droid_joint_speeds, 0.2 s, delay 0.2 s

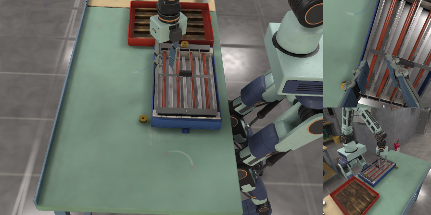R joints -7 23 1 117 -1 40 66, 447 62 109, 0 0 -100, -83 -55 0, 38. Torso joints 329. Base. Camera 476 982 941, -2 -66 -75, -100 -2 4

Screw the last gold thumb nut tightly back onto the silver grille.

[-0.11, 0.37, 0.36, -0.56, -0.24, 0.23, -0.86, 0.72, 0.000, 0.000, 0.000, 0.00]
